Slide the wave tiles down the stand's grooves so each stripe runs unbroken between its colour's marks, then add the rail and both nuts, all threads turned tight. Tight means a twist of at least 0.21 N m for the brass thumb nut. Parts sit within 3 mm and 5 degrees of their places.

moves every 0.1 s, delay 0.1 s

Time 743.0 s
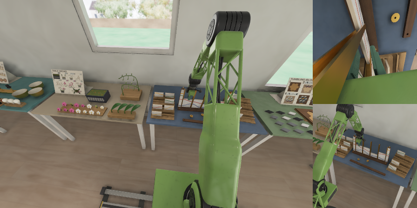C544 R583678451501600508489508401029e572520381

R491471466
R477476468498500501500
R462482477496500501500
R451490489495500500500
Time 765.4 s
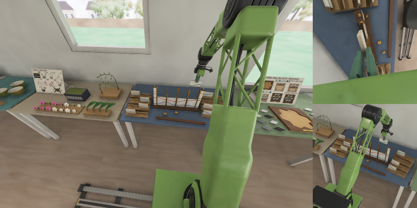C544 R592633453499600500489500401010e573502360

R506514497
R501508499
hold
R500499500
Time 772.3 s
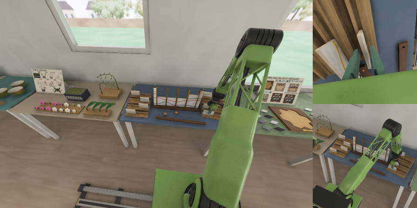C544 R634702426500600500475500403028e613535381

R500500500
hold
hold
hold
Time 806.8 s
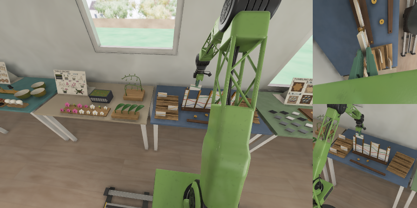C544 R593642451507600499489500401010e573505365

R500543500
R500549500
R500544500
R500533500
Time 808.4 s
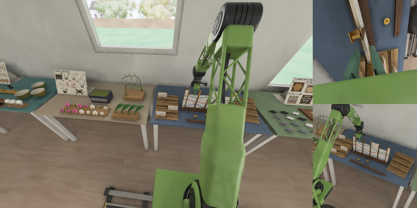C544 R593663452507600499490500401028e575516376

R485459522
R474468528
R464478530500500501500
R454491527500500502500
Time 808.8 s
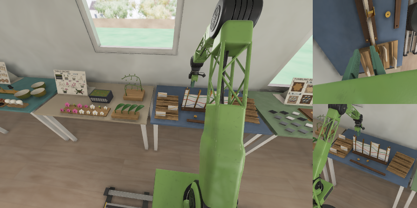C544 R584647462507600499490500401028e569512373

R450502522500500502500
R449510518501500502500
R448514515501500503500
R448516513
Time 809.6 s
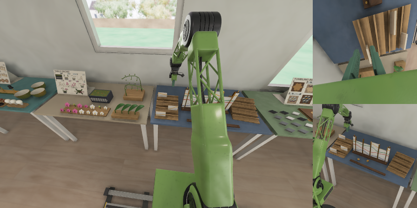C544 R540657475501600500490500401028e546522383

R456530507500500501500
R461534506
R469535505
R483529502
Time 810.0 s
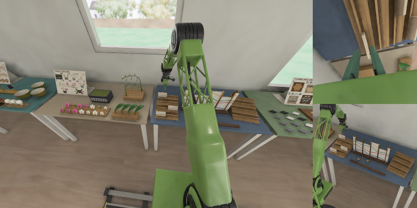C544 R522671478500600500490500401028e535531390

R493520500
R499510500
hold
hold
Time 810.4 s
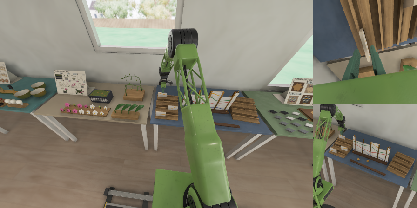C544 R519678478500600500490500401028e532537394

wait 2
R500505500
R500511499
R500516500
R500516500
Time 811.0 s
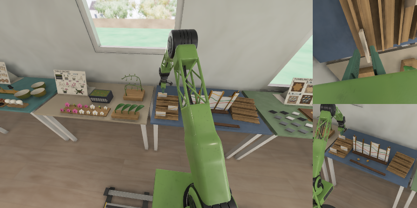C544 R519680478500600500490500401028e531538395

R500512500
R500507500
hold
hold
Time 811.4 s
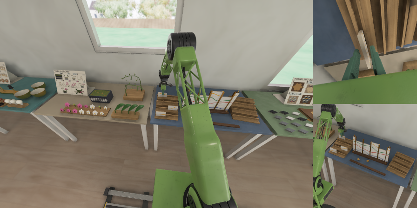C544 R519685478500600500490500401028e531541397

R500500500500500500479
hold
hold
hold
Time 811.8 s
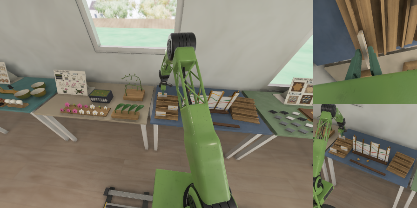C544 R519686478500600500490500401013e531541397

hold
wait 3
R500493500
R500485500
R501475499
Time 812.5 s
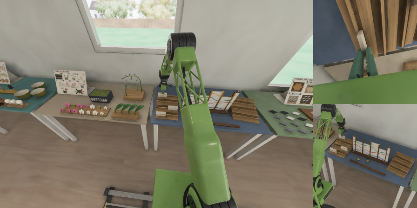C544 R519685478500600500490500401010e531541396

R504468499
R515462496
R526459493
R536461489
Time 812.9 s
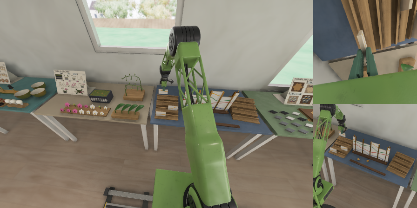C544 R522672477500600500490500401010e534533391

R540465488
R544470488
R545472488
R546474487
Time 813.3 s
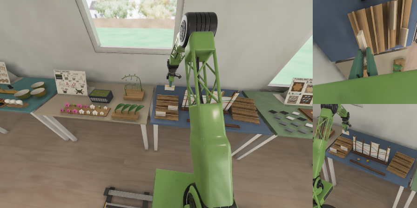C544 R539657473500600500490500401010e545521383

R547475486
R548476486
R548477486
R548477486
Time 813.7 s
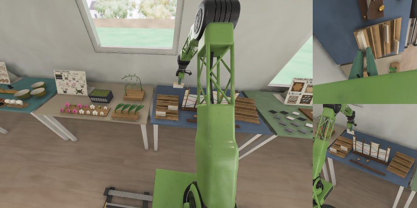C544 R559646467500600500490500401010e556513375

R548478486
R548479485
R549481485
R549482485
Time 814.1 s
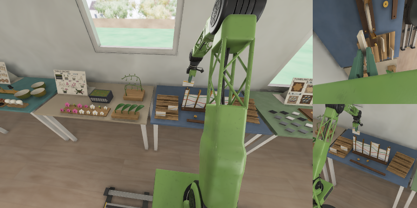C544 R580636461500600500490500401010e568507367

R550485484
R550490484
R550496483
R546509485
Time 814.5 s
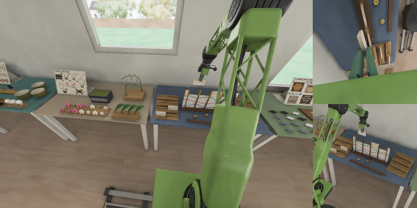C544 R602630454500600500490500401010e579503361

R539518487
R524520492
R510516497
R502509499
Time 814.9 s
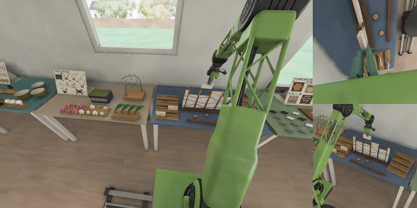C544 R618636449500600500490500401010e588505360

hold
R500500500
hold
hold
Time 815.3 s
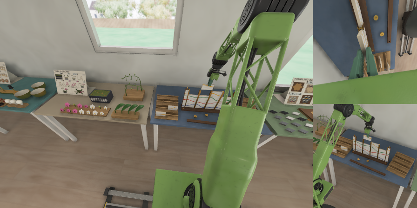C544 R619638449500600500490500401010e589506361

hold
R500503500
R500507500
R500509500500501499500
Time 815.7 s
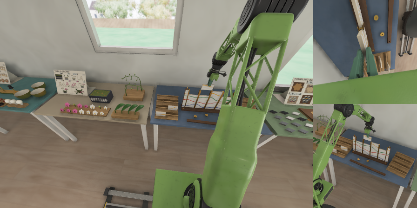C544 R619639449500600500490500401010e589506361

R500510500
R500517500500500500500
R500525500
R499531501
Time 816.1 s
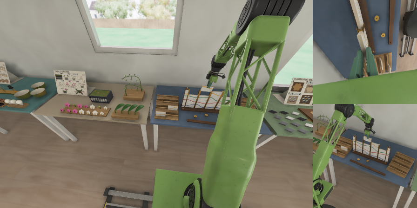C544 R619645449501600500489500401010e590508364

R499526500
R499519500
R499511500500500500518
R500504500
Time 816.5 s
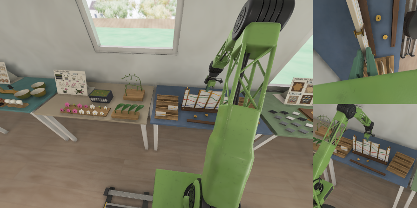C544 R619655449501600500489500401010e591513368

R500502500500500501500
hold
hold
hold
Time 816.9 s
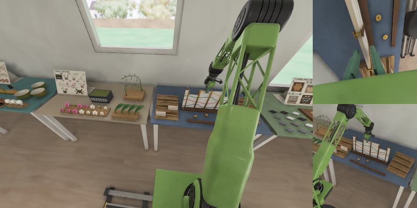C544 R619656449501600500489500401028e592513369

hold
R500493500
R499486500
R496479499
R490476498
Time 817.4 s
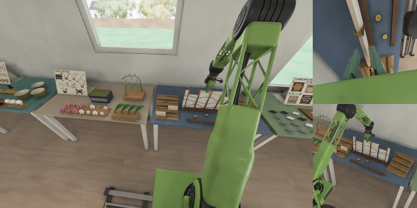C544 R619653449501600500489500401028e591512368

R475478493
R461484489
R453495488
R451506487
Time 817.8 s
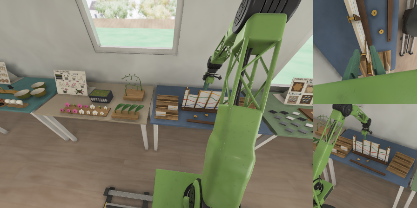C544 R609644446501600500489500401028e584505362

R451514488
R452518489
R453522491
R453524493500500501500
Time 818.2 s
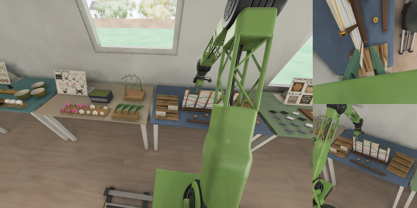C544 R588649441501600500489500401028e573503362

R454526495
R456527496
R457529497
R458532498
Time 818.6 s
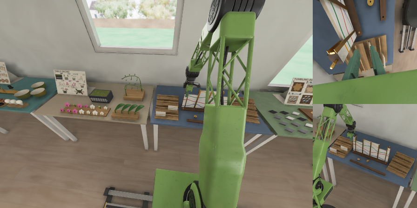C544 R568660438500600500489500401028e562506367

R461535500
R464538500
R471539501
R479538501
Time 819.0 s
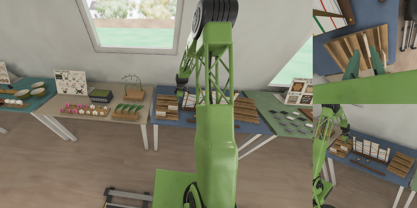C544 R551675438500600500489500401028e551514376

R489530501
R495519500
R499508499
R500503500
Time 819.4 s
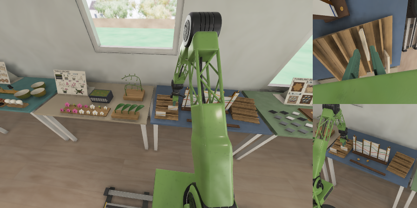C544 R545688438500600500489500401028e547523384

hold
hold
hold
R500504500
R500510500
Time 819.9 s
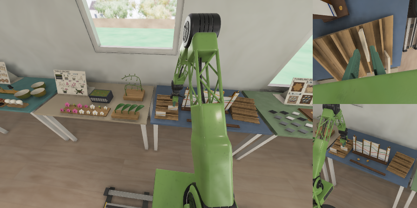C544 R545689438500600500489500401028e547523385

R500515500
R500516500
R500513500
R500508500
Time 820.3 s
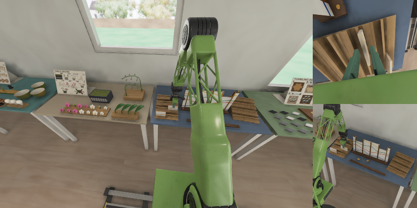C544 R545695438500600500489500401028e547527388

hold
hold
R500500500500500500479
hold
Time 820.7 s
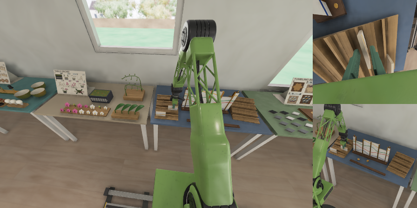C544 R545697438500600500489500401028e547529389

hold
hold
hold
hold
